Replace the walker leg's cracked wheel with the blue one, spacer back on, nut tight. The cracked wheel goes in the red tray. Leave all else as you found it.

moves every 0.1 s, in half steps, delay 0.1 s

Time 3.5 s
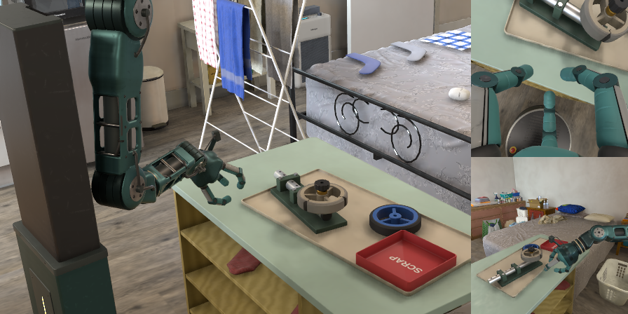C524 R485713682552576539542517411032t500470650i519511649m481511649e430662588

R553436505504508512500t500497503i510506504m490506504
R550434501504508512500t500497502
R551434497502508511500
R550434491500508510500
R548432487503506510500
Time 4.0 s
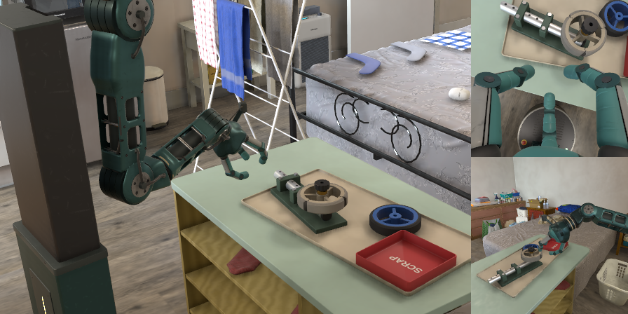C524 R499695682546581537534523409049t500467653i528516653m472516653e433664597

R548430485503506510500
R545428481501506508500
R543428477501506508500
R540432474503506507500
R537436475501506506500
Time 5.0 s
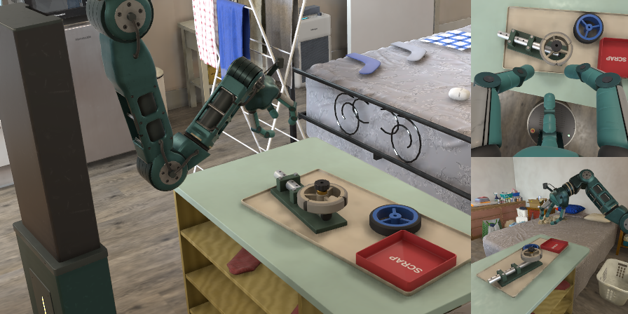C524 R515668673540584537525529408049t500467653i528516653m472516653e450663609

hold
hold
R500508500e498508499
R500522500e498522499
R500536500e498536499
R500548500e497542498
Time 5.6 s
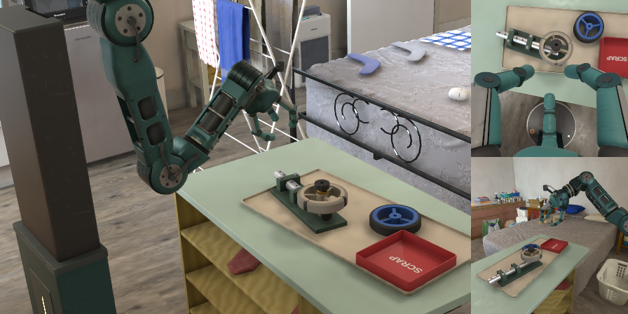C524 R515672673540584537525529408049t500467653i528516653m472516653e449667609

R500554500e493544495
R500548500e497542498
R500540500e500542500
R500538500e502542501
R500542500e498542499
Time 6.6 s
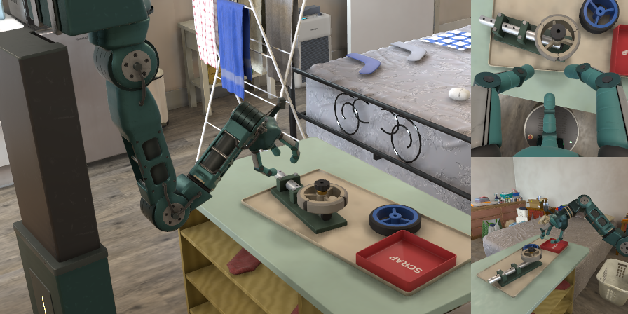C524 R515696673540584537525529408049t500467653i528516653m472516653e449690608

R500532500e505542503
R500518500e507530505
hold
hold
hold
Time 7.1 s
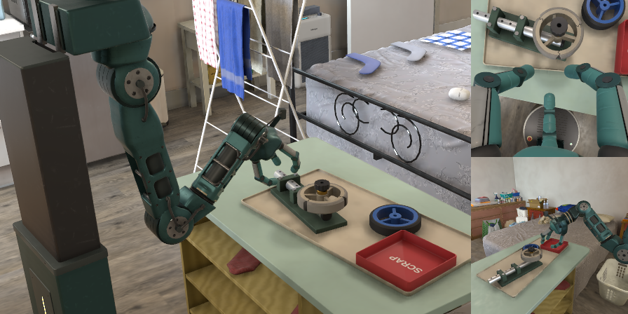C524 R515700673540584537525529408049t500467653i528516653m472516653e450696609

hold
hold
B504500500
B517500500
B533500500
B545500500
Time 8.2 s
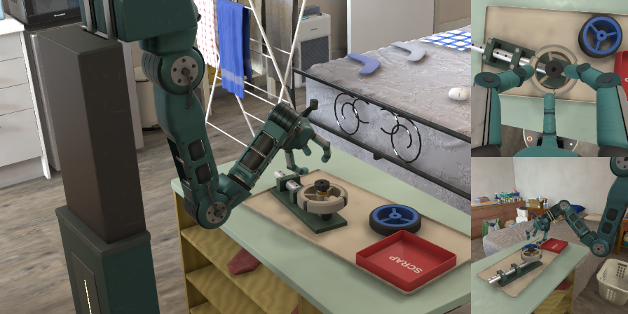C524 R538701688540584537524529407049t500467653i528516653m472516653e471696623

hold
hold
hold
hold
hold
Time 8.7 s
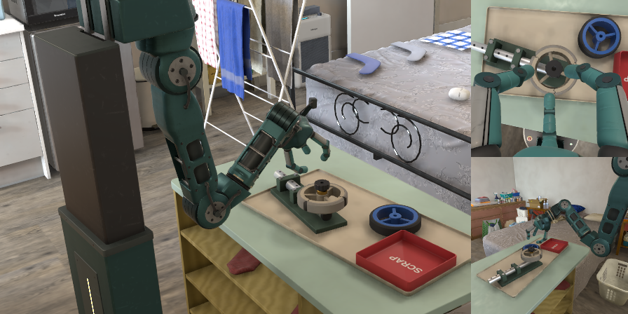C524 R536700687540584537525529408049t500467653i528516653m472516653e471696623

hold
hold
hold
R507506505499510509500
R514510508497520518500
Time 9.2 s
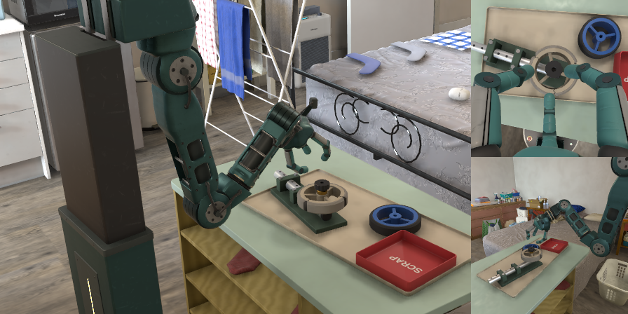C524 R536700687540584537524529407049t500467653i528516653m472516653e471696623

R514510508495524524500
R511510508497524525500
R510510507495526524500
R511510505494528523500
R509510504494528523500
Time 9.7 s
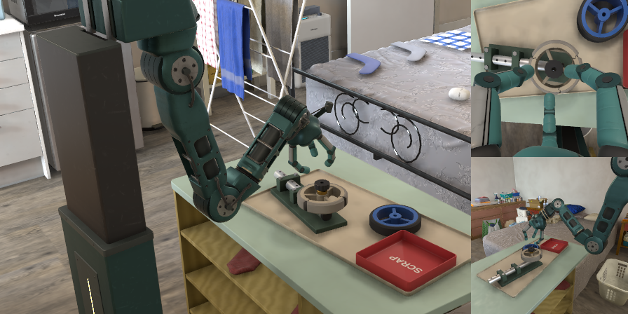C524 R539703688528593525496528404049t500467653i528516653m472516653e478694629

R509510504493528520500
R508510506492528519500
R508510506492528519500
R508512506492528519500
R507512505490528517500
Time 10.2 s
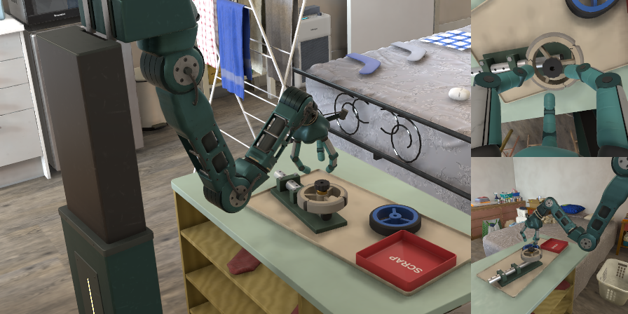C524 R541706689515598513466517408049t500467653i528516653m472516653e484691635

R508514503487528518500
R506516502488528516500
R503518502491524513500
R503518502492518511500
R502512501495510507500
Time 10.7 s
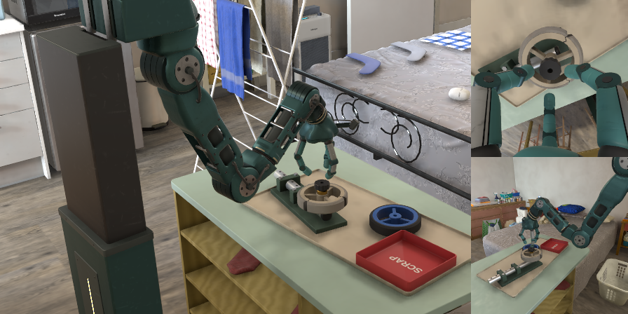C524 R543711690502600501443502418049t500467653i528516653m472516653e488689640

hold
hold
hold
R500512500500494500500
R503524500500488500500
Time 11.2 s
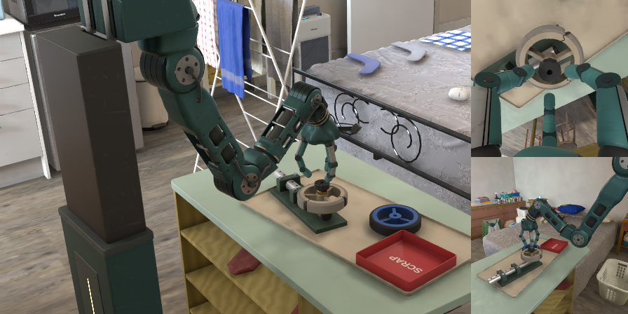C524 R543712690500600500441500419049t500467653i528516653m472516653e488689640

R503530500500486500500
R502528501500486500500t500503500i497498500m503498500
R500526500500488500500t500509500i492496500m508496500
R500520500501492498500t500504499i495497499m505497499
R498512499t500514495i483490492m517490492
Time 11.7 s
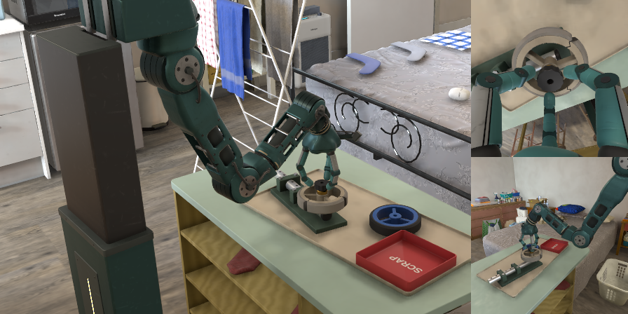C524 R543719690500600500451500413039t500472653i524514653m476514653e487690638

Rt500504500i499500500m501500500
Rt500502500i495497499m505497499
Rt500514494i480489490m520489490
Rt500525486i467481478m533481478
Rt500528484i464479474m536480474
R500500500500498500500
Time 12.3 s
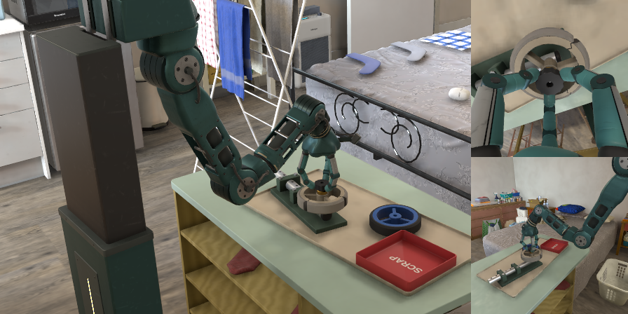C524 R543720690500600500452500412032t500476651i521512651m479512651e487690637

R500500500500490500500
R500500500500480500500
R500500500500468500500
R500500500500454500500
R501500498500436500500
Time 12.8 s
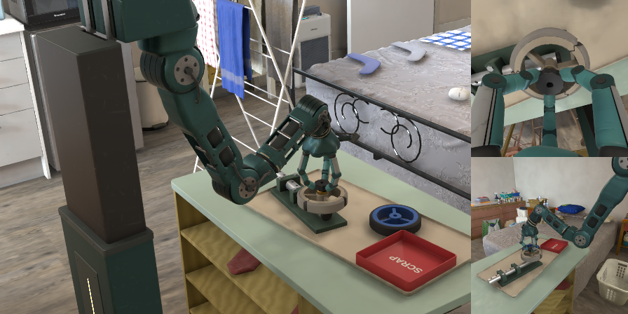C524 R543720690500600500468500405032t500476651i521512651m479512651e489689638

R501500498500422500500
R501500498500416500500
R501498498500418500500
R501498498499434502500
R500500500499456502500
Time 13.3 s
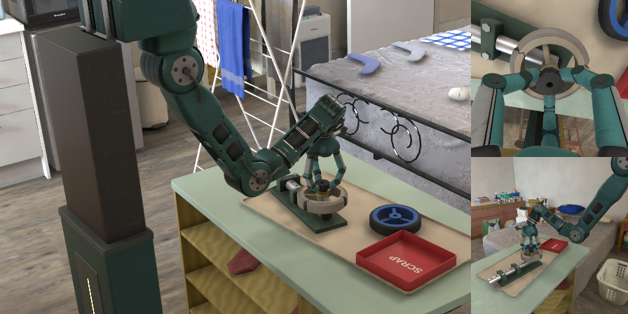C524 R543720690500600500537500407032t500476651i521512651m479512651e497684640

R500500500500478500500
hold
hold
Rt500521490i472484483m528484483
Rt500507497i489494496m511494496
R501500498500502500500t500499500i500500501m500500501
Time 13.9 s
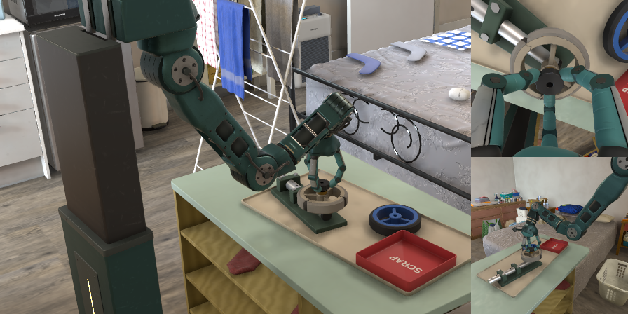C524 R543720690500600500550500413033t500476651i522512652m479512651e498684641

R501500498500506500500t500499500i501500500m499500500
R500500500500514500500t500499499i501501499m499501499
R500502500500526500500t500499499i501501499m499501499
R500502500500548500500t500495500i505503500m495503500
R500500500500566500500t500487501i511506500m489507500
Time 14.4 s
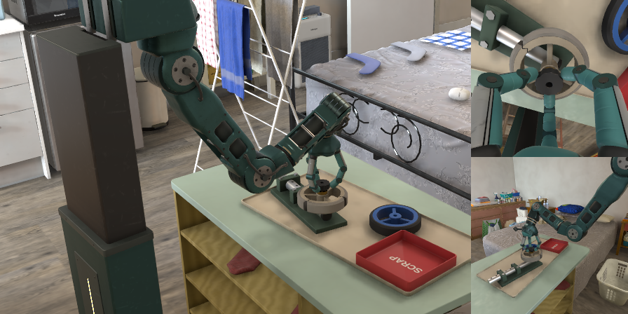C524 R543720690500600500530500405041t500472651i525514652m475514652e496685640

R500498497500560500500t500485501i512507501m488507501
R499496492500544500500t500490501
R499496487500528500500
R499498487501516498500
R499498487
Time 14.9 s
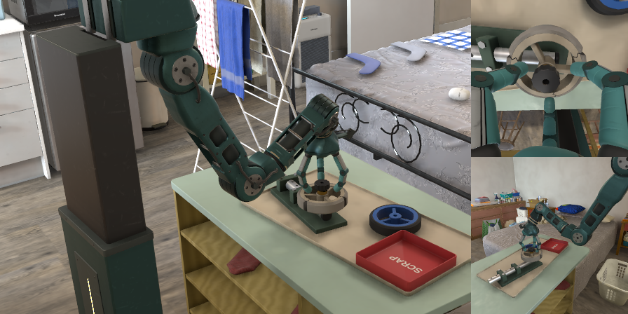C524 R543719688500600500493500400068t500457652i536521653m464521652e491688637

R500498490
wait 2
R500500500
hold
R498500499
R492500494
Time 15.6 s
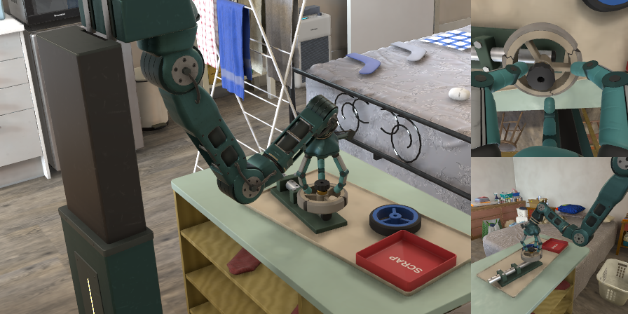C524 R543719686500600500493500400068t500457652i536521653m463521652e490689636

R484498488
R478500487
R474500482t500502500
R477500474
R483500466t500505499
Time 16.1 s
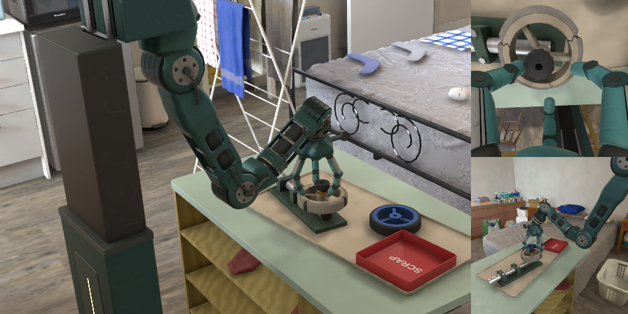C524 R537719683500600501493501400071t500454653i536521653m463521652e486691633

R494500459t500506499
R510502458t500508499
R525500464
R539500473t500505499
R546500491t500501500
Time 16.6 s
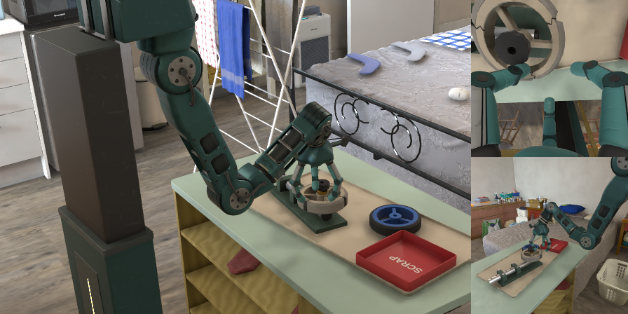C524 R540719673500600501493501400065t500462652i536521653m463521653e486692630

R543500506t500498500
R533500519t500496501
R524500529t500495501
R511500537t500494501
R500500542500500500500t500492501
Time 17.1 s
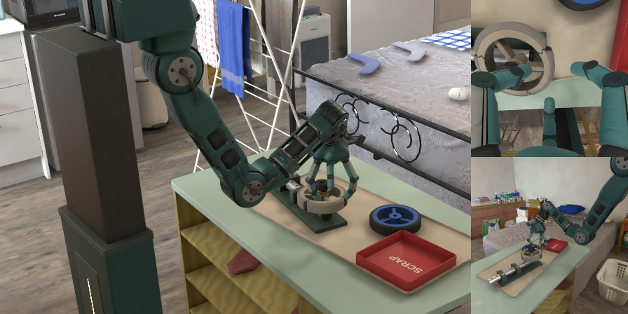C524 R548719678500600500493500400064t500463652i536521653m463521653e493688633

R486500541t500491501
R471500534t500492501
R459500520t500495501
R458500507
R463500493
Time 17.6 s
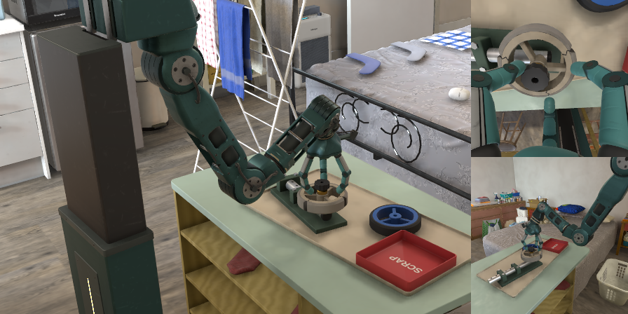C524 R542719685500600500493500400071t500453653i536521653m463521653e489689635

R467500484t500502500
R477500474t500504500
R485500465t500506499
R499500460t500507499
R513500460t500508499
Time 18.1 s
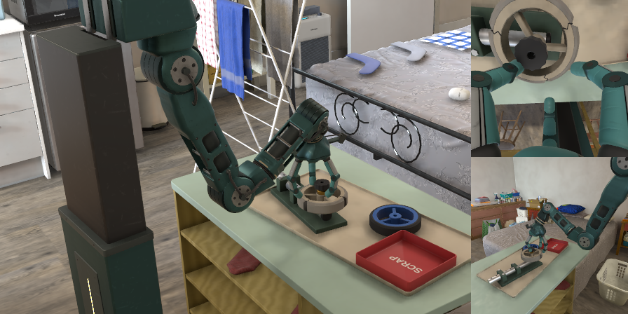C524 R536719678500600500494500400071t500453653i536521653m463521653e484692631

R530500465t500508499
R543500477
R548500495
R542500510t500498500
R530500524t500496501
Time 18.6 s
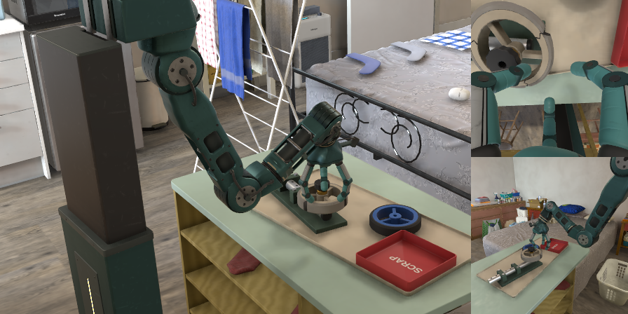C524 R545719674500600500493500400064t500463652i536521653m463521653e490690631

R520498534t500495501
R508498537t500494501
R496500541t500492501
R481502538t500491501
R468502531
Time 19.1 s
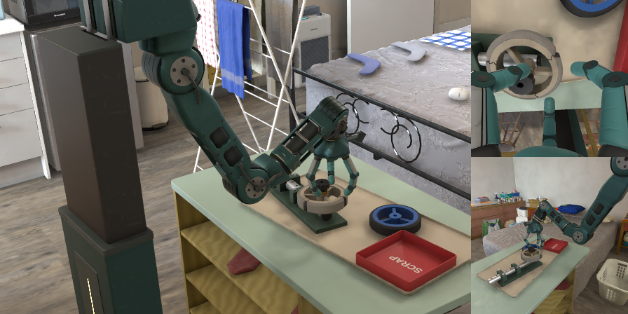C524 R548719682500600500492500400068t500458652i536521653m463521653e493688635

R458500517t500495501
R458500504t500499501
R464500489
R471500479t500503500
R479500471t500505499
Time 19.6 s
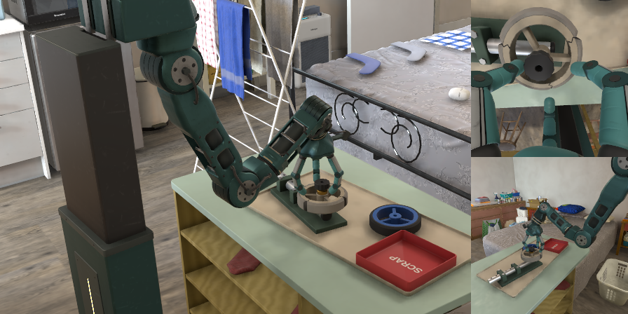C524 R538719683500600500493500400071t500453654i536521653m463521653e486691634

R488500465t500506499
R503500461t500507499
R518500461t500508499
R533500467t500507499
R546500481t500504499
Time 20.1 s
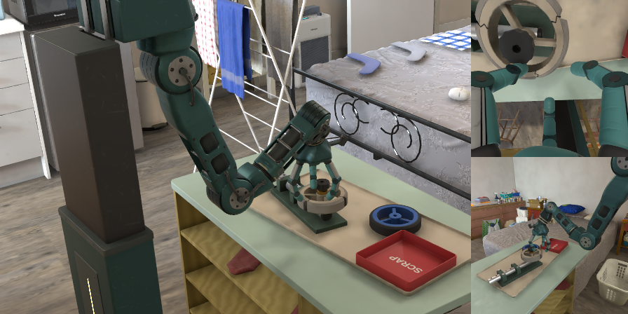C524 R538719674500600500494500400066t500461652i536521653m463521653e485692630

R547500499
R540500513t500498500
R529498525t500497500
R517498534t500495501
R504500540t500494501
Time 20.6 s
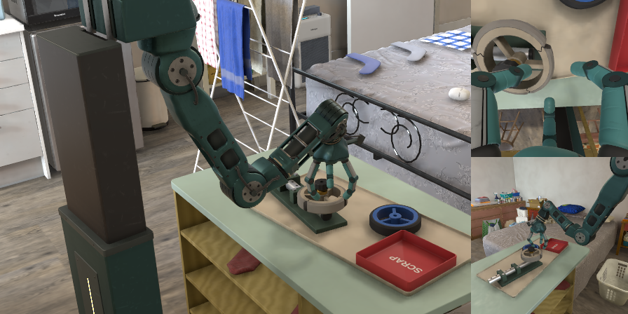C524 R548718677500600500492500400064t500464651i536521653m463521653e493688633

R493500541t500492502
R480500535t500491502
R470502528t500492501
R469502520
R478500514t500499500
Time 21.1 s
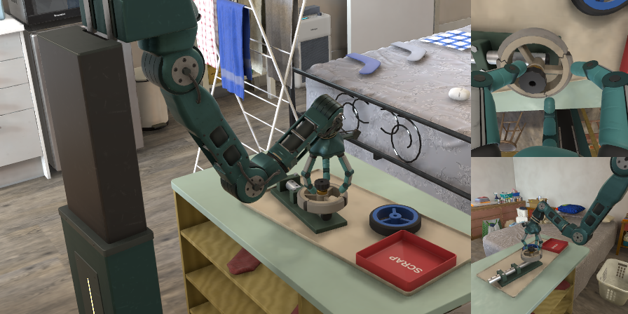C524 R544719685500600500493500400070t500454653i536521653m463521653e491688636

R490500507t500503500
Rt500504500
hold
hold
R492498494
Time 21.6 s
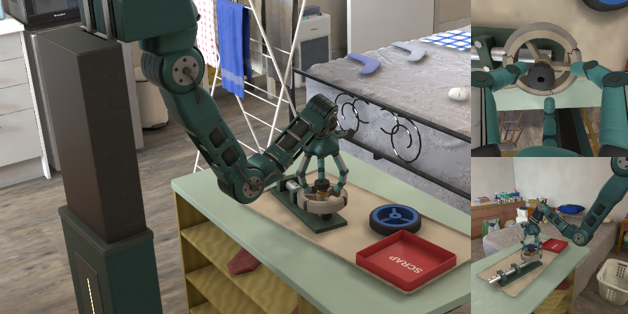C524 R543719686500600500493500400068t500457653i536521653m463521653e491689636

R484500488
R477500484
R474500482
R477500474t500504499
R483502466t500505499
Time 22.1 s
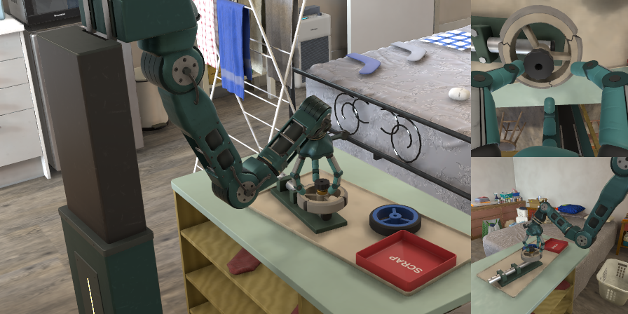C524 R537718683500600500493501400071t500454653i536521653m463521653e486691633

R494500459t500506499
R510500458t500508499
R528500464t500508499
R539500473
R546500491
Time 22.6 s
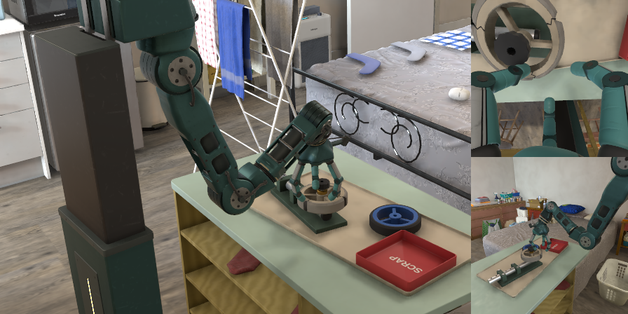C524 R540718673500600500493500400065t500462652i536521653m463521653e486691630

R543502506t500498500
R534500521t500495501
R522498531t500494501
R509498539t500493501
R497500542t500492502
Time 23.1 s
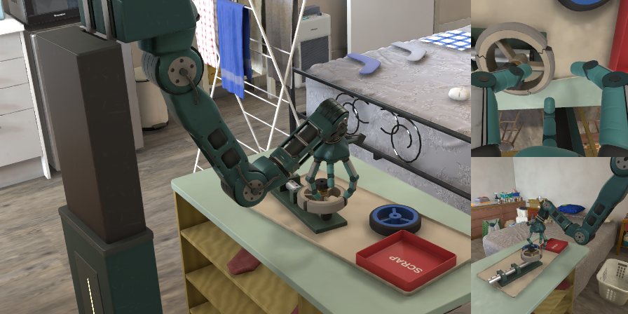C524 R548718678500600500492500400064t500463651i536521653m463521653e493688634

R482502539t500491502
R470502532
R459502520t500495500
R457502506t500498500
R463500491t500501500
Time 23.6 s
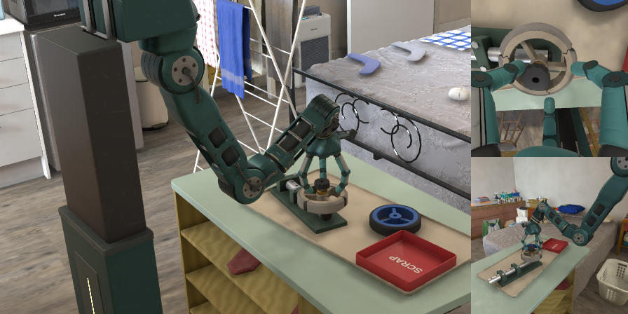C524 R541718685500600500493500400071t500453653i536521653m463521653e489689635

R469500481t500503500
R478500472t500504499
R488500465t500506499
R501498461t500507499
R516498460t500508499
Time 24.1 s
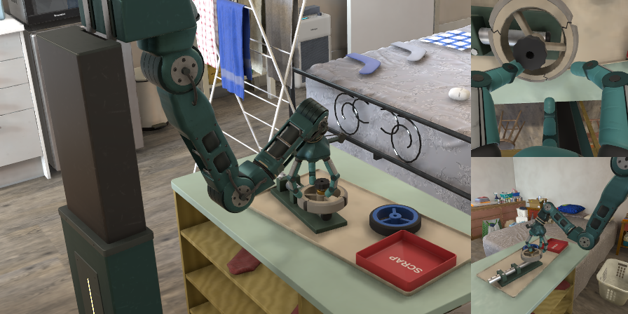C524 R536718678500600500494500400071t500454653i536521653m463521653e484692631

R533498467t500508499
R545500478t500504499
R548500498
R540500513t500498501
R528498527t500497501
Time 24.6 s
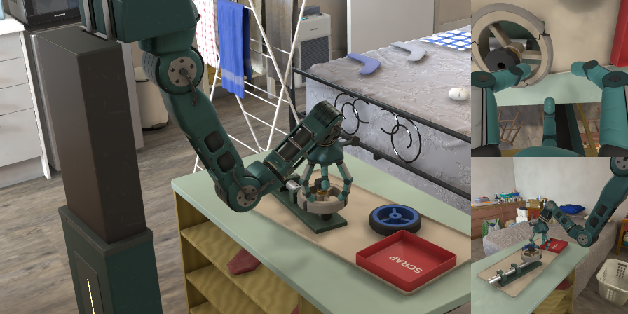C524 R546718674500600500493500400065t500463651i536521653m463521653e490690631

R517500534t500495501
R504500540t500493501
R493500541t500491502
R481502538t500491502
R468502531t500492501
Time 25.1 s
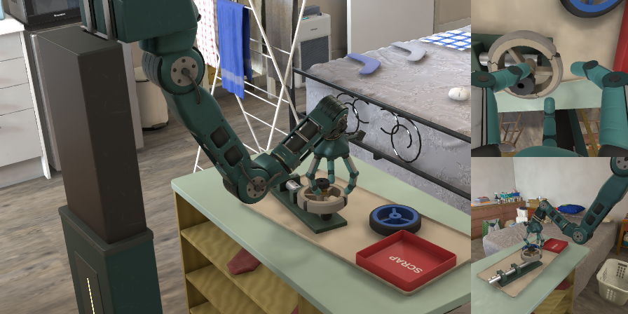C524 R547718683500600500492500400068t500458653i536521653m463521653e493688636

R469500520
R478500514t500498500
R490500507t500503500
Rt500504499
hold
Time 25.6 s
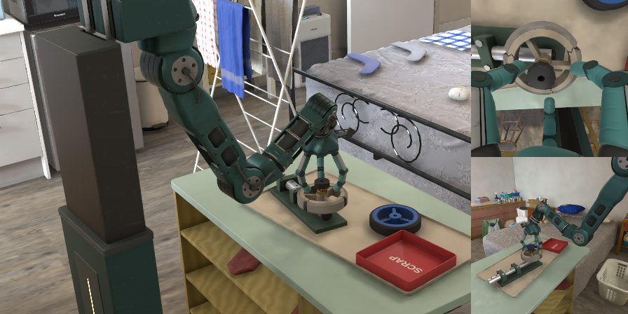C524 R542718686500600500493500400069t500456653i536521653m463521653e490689637

hold
R500500503500502500500t500503500i497499500m502499500
R501502508500506500500t500508500i496497500m504497500
R501504513500510500500t500510500
R502504514500516500500t500505500i496497500m504497500
